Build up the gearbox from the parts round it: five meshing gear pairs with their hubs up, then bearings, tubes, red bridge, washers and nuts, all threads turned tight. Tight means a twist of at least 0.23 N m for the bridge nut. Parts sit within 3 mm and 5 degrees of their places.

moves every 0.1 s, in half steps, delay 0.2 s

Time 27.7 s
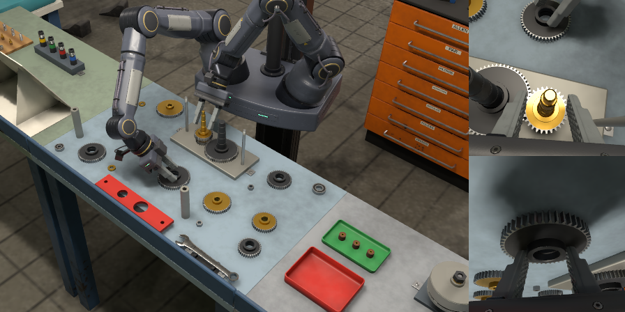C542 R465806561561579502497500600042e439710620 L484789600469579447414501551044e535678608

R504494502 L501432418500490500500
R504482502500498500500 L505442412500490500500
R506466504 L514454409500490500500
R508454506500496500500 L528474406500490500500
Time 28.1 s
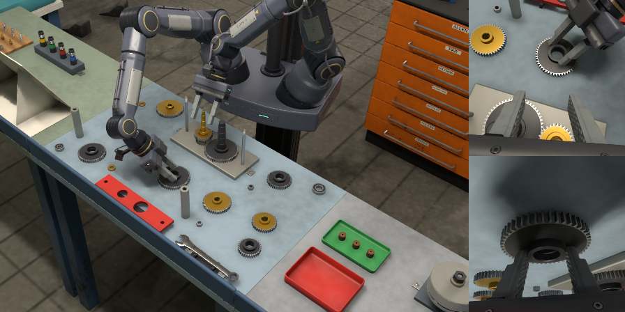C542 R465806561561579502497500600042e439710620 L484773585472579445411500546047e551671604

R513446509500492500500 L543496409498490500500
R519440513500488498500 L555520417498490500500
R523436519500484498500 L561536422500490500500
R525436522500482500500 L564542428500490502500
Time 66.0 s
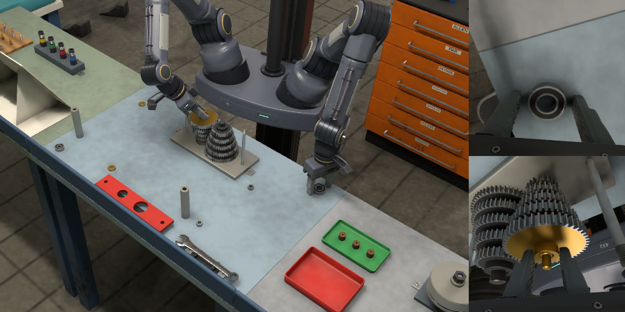C542 R486780602558579520467500594031e451677644 L575811552500600500413500451057e593681580

L500500502500500500490
R494492498 L498488502500500500490
R480480495 L496470504500502500490
R457478487498500504506 L487450517500508500500
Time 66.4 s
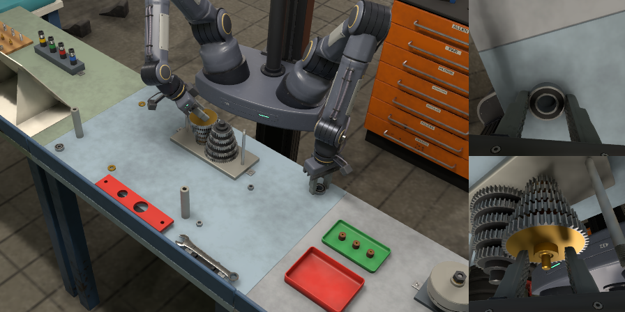C542 R486780602558579520467500594039e451677644 L575811553500600500413500451040e593681580

R433488478496502508500 L470436536500518500500
R414504471495504512500 L453432551500524500500
R404518468495504514500 L442434560500530500500
R402526466495504516500 L438438564500532500500
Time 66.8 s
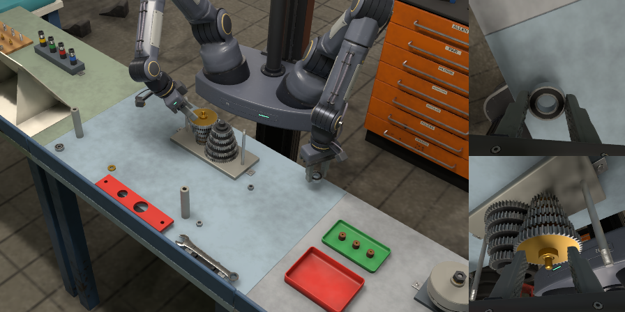C542 R474777598555582518468500595045e450677646 L570799557500600500409500459040e595675589

R404528466495504516500 L440440564500532500500
R404526468495504516500 L436442562500534500500
R400526472493506518500 L428444561502536500500
R398528476493506518500 L421452555502534500500
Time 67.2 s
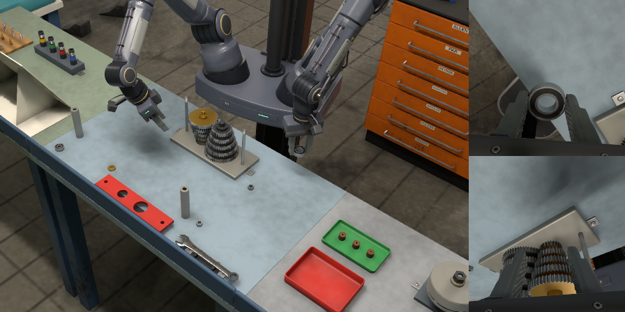C542 R453783590546588514470500596045e446682641 L557786571500600499402500482040e596669602

R401526480495504518500 L415460547502534502500
R399526486495504518500 L408468542502536502500
R397524492495504518500 L402474536500536502500
R396524498495506518500 L398482528500534500500
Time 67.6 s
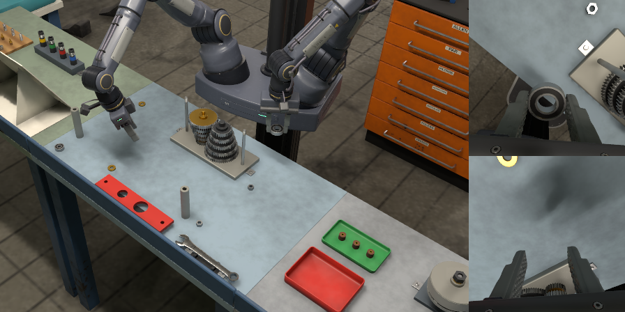C542 R430789585534594509474500597045e442688637 L539776582500600500400500509040e595667606

R396524502495506518500 L395490522500534500500e421512459
R396524508495504516500 L397496516500534502500
R401522514495504516500 L407498514500530502500
R397522516495504518500 L421500511500524502500
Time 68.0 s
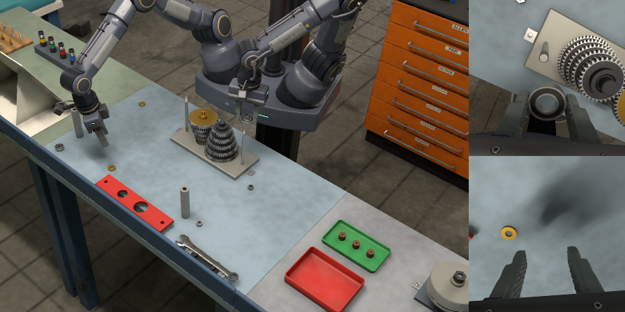C542 R407794585522597505478500597045e436695634 L516773588501600499406501535040e581668598

R399522518497504518500 L444500507500518502500
R401520520497506518500 L468498504500510502500
R407518518497506516500 L488498503500504500500
R427514514497504514500
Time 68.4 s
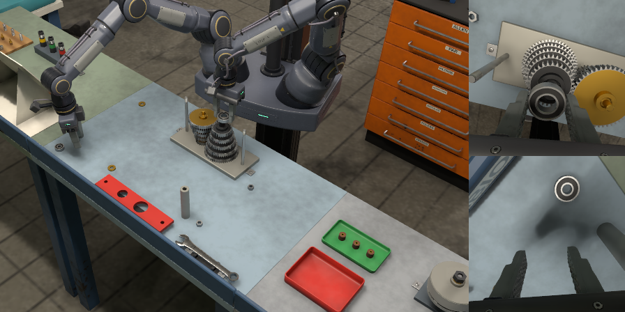C542 R384800588509600502481500598045e430703634 L500773589500600500413500550040e568672592

R451510511497502510500
R472504506498500506500
R490500503
hold
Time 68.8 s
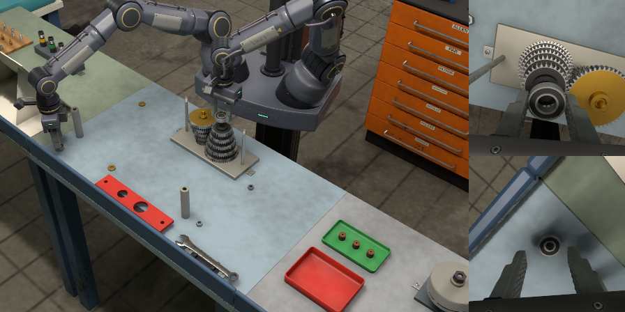C542 R369803591501600500483501599045e425710635 L499773590500600500414500551040e566673592

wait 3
R504496500 L504498500
R504496498 L506498500
hold
hold
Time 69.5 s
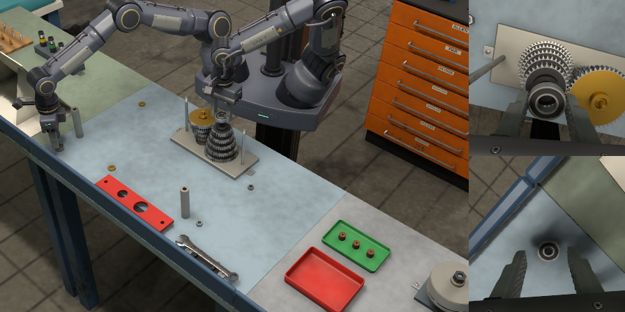C542 R368803591500600500483500599045e425711635 L499773589500600500414500551040e566673592

hold
R508514506 L504510502
R510530507500502502500 L504520502
R508536507 L504522502
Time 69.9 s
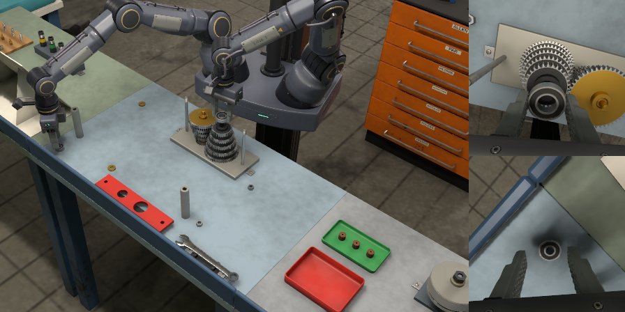C542 R368803591500600500483500599045e425711635 L500773589500600500414500551040e567673592

R504530504500500500500 L502520500
R502518502 L504522500
R502504500 L504526500
L504530502
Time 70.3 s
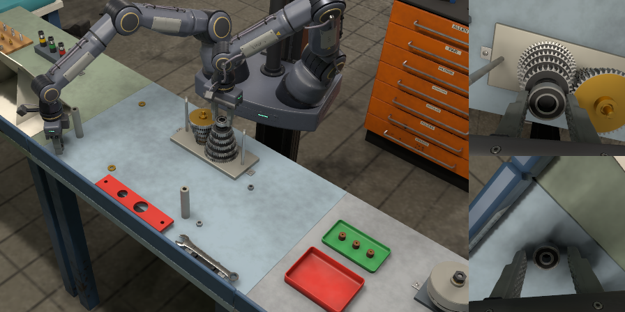C542 R369811592500600500484500599045e424713634 L500777589500600500414500551040e565674591

L504534502
hold
hold
L504518502
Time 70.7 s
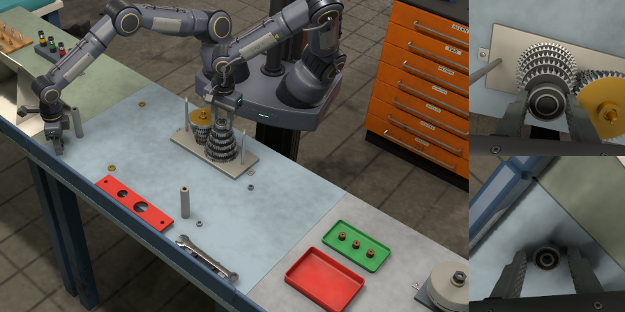C542 R370811592500600500484500599045e424714634 L500780589500600499414500551041e563675590

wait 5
R500498500
hold
hold
hold
L504508502
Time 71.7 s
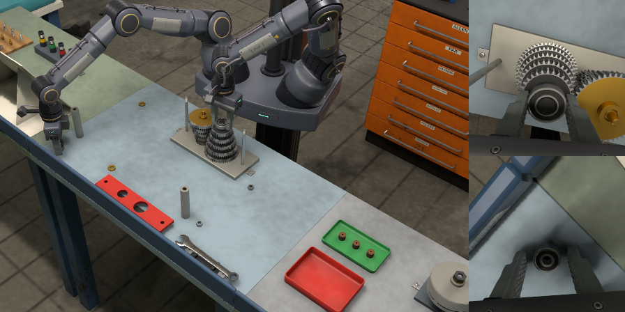C542 R369811592500600500484500599045e424714634 L500780589500600499414500551040e563675589

R502496502500500500460 L504500502500500500514
R502496502500500500460 L502498502
R502496502500500500460
R502498502500500500460
hold
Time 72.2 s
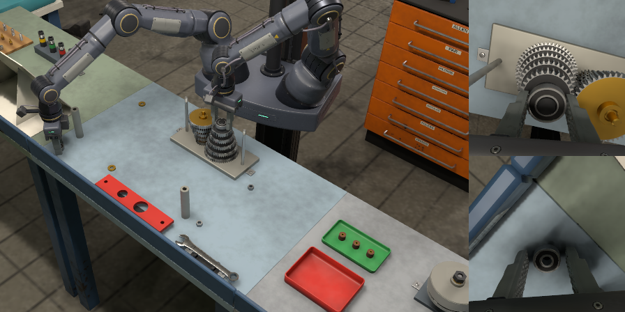C542 R369811592500600500484500599034e424714634 L500780589500600499414500551040e563675590

R504498500
R504496500 L504496500
R506478502 L502480496
R512458503 L499464488500498502487
